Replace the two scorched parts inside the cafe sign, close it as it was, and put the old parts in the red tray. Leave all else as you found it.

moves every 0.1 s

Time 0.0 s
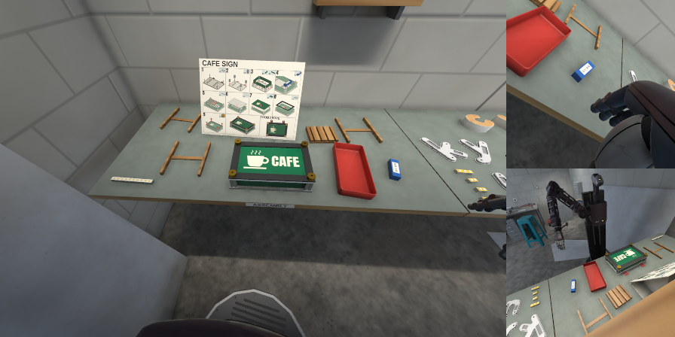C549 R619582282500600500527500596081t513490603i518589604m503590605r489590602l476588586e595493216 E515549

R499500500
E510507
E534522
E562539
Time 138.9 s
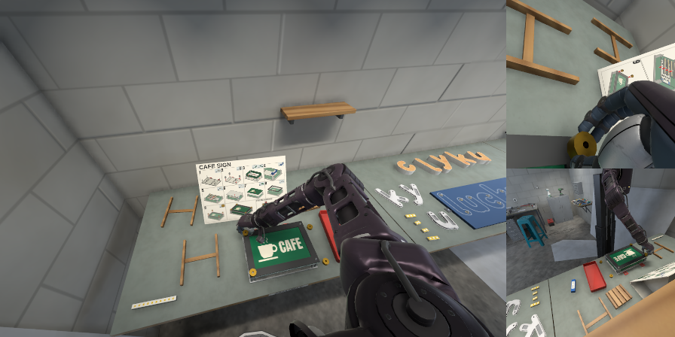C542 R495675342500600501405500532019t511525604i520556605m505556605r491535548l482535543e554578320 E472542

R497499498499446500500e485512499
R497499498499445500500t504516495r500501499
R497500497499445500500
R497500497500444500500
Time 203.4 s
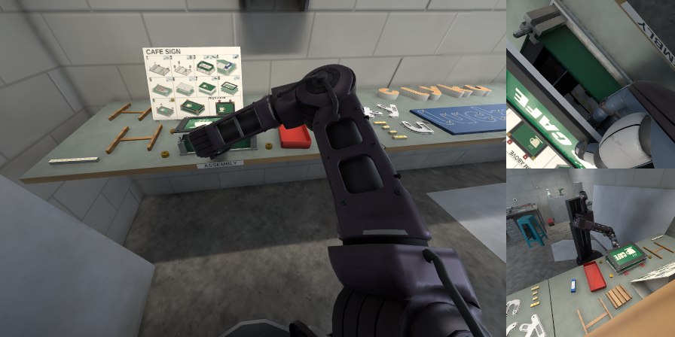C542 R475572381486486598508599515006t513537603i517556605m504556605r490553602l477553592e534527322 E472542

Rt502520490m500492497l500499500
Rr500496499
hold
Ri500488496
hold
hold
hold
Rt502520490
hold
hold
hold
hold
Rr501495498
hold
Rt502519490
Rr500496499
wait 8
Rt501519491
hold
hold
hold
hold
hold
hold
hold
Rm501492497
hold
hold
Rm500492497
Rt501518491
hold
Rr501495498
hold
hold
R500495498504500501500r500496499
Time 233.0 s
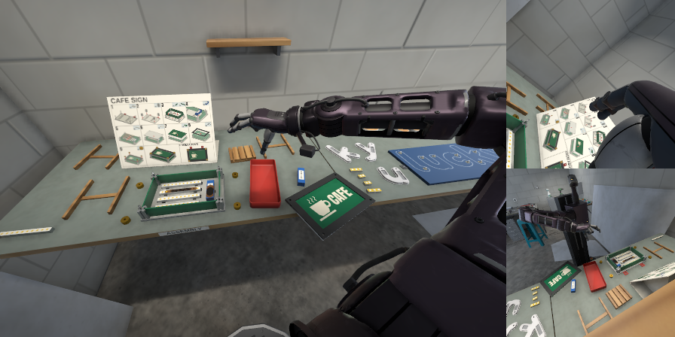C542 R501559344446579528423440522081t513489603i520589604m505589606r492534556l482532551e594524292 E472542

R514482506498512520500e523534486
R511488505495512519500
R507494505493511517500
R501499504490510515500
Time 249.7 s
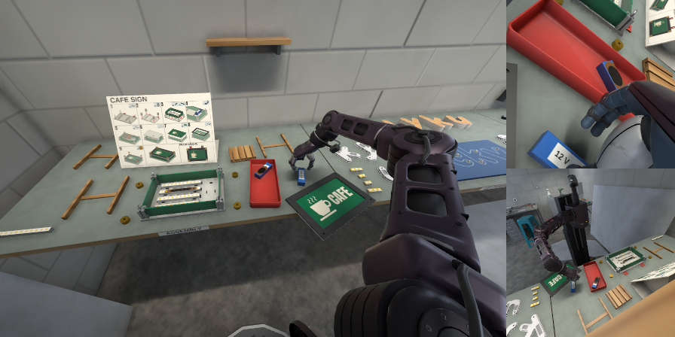C542 R551612374515599496402516515037t513515604i520564605m506564605r492533556l482533550e581550312 E472542

R508505510
hold
R499499499
hold
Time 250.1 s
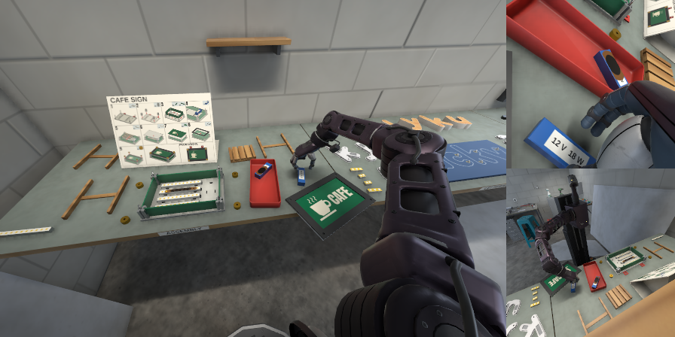C542 R553614377517598497403517518037t513515604i520564605m506564605r492533556l482533550e578551314 E472542

R499501499
R499506498
R499513497
R499520497e497506503
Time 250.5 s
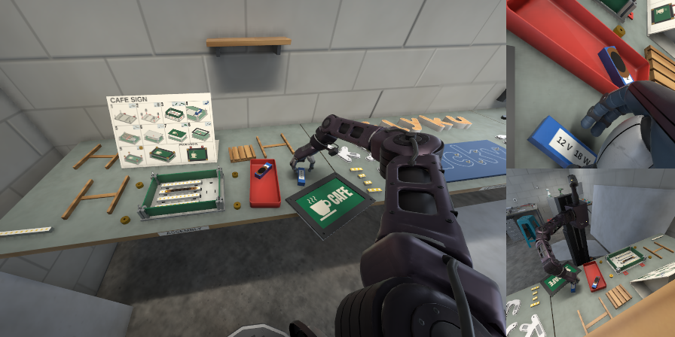C542 R553618377517598497403517518037t513515604i520564605m506564605r492533556l482533550e578552314 E472542

R499523497
R499519497
R499512498
hold
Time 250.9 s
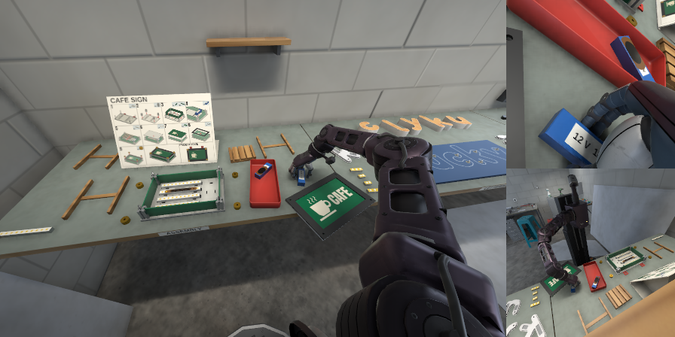C542 R553625376517598497403517518037t513515604i520564605m506564605r492533556l482533550e577555315 E472542

R499500499
hold
Rt500505500i500495500m500496500
hold
Rm500496500
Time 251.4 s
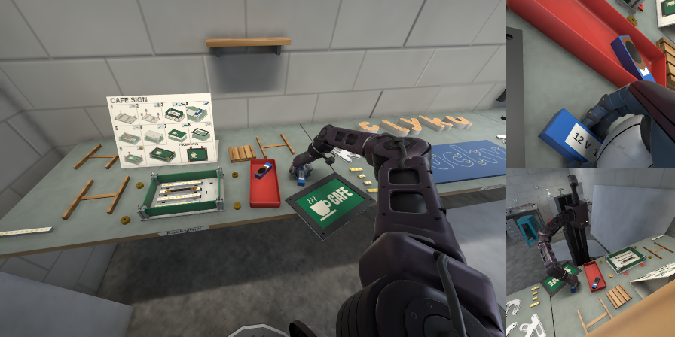C542 R553625376517598497403517518029t513519604i520560605m506561605r492533556l482533550e577555315 E472542

Ri500499500m500499500
Rt501512498i500494499m500495499r500501498l500500498
Rt502523493i499489497m499490497r500500497
Rt503527490i498486496m499487495l501500498
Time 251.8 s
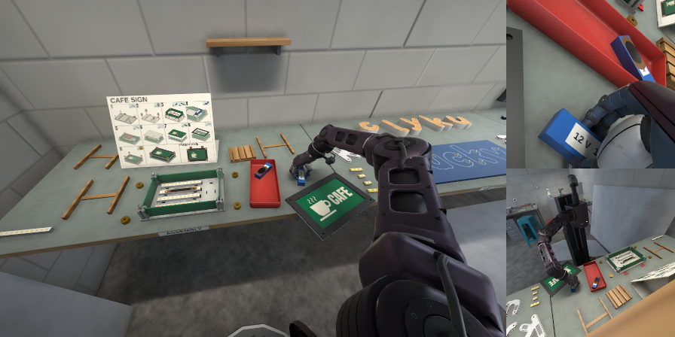C542 R553625376517598497403517518024t513523604i520559605m505559605r492534553l482533549e577555315 E472542

Rt502523492m499489496r500500498l501501498
Rt502524491m500488496r500500498
Ri499486496r500500498l500500498
Rr500500498l500500498
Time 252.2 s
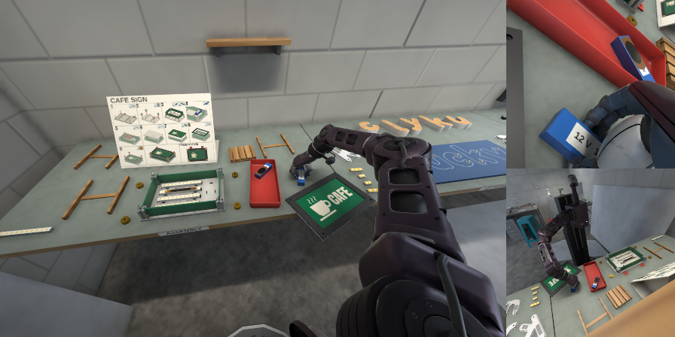C542 R553625376517598497403517518023t513523604i519559605m505559605r492534551l482534546e577555315 E472542

Rr500500498
hold
Rm499488495r500501498l500501498
hold
R499497499
R499492499
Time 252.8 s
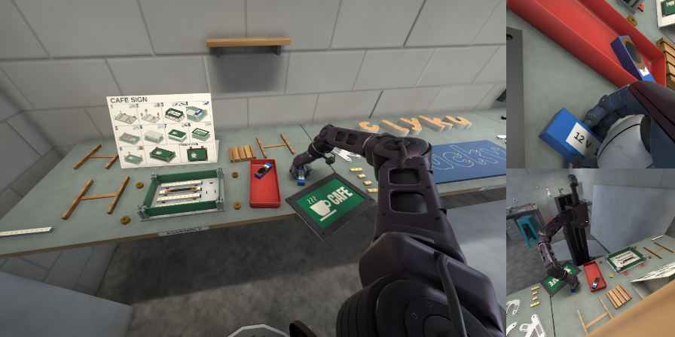C542 R553625376517598497403517518023t513523604i520558605m505558604r492535549l482535544e577555315 E472542

R499484499r500501499l500501499
R499476498
R499475498
R500480498
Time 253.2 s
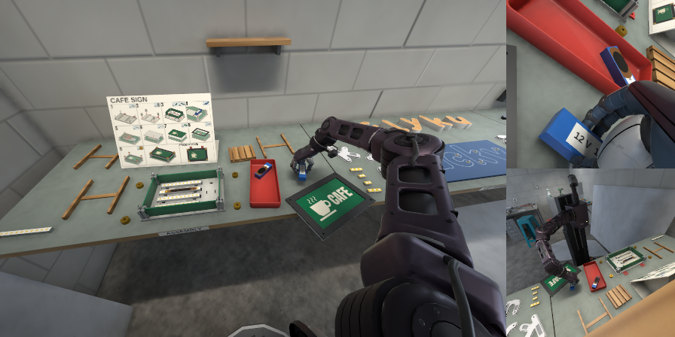C542 R553617376517598497403517518023t513523604i520558605m505558604r492535548l482535543e579552313 E472542

R500488499
hold
hold
hold
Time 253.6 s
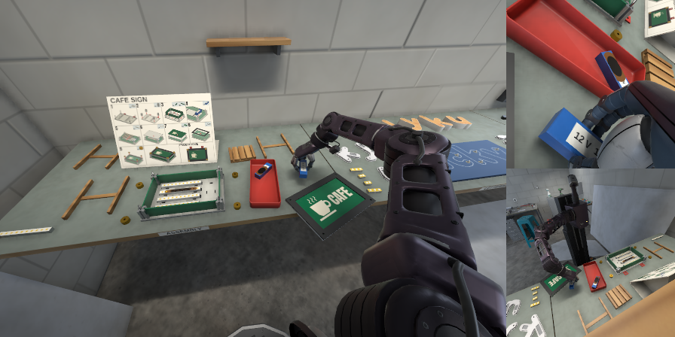C542 R553614376517598497403517518023t513523604i520558605m505558604r492535548l482536543e580551313 E472542

R489496496500499500500
R477493494500498500500
R461488491500496500500e494490503
R447484487500494500500e490486505
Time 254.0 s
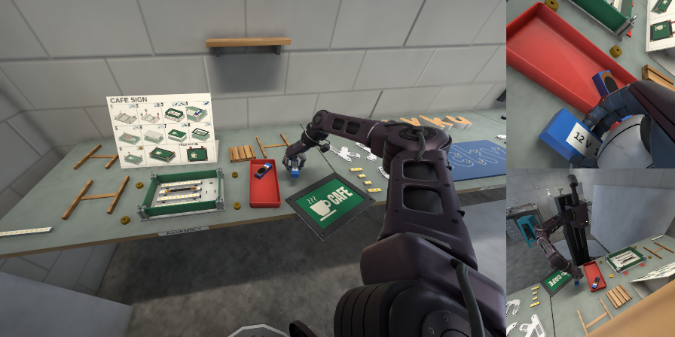C542 R541611374517598497403517514023t513523604i520558605m505558604r492535548l482536543e578549314 E472542

R439484485501494500500e486488508
R437487485501493500500e480488510
R435492484500493501500
R435496484500493501500
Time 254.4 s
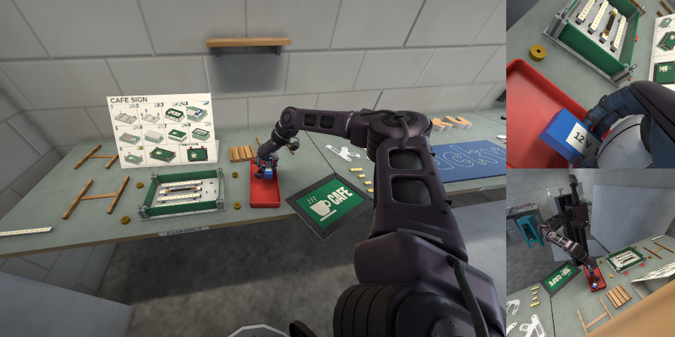C542 R514606368517598500402517504023t513523604i520558605m505558604r492535548l482536543e570543318 E472542

R435499484500493501500
R434499484500493501500e460494513
R434499484501493500500e455494512
R435499485501493500500e453499510
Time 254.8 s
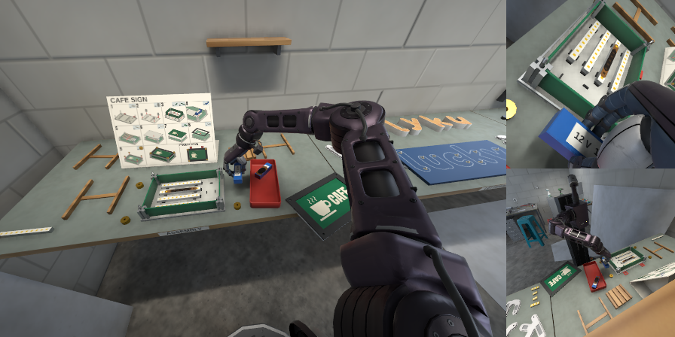C542 R486606362517598502402518494023t513523604i520558605m505558604r492535548l482536543e553541324 E472542

R438503485500494501500e453503507
R442506486500494501500e453505504
R455508488501495501500
R471507492501497501500
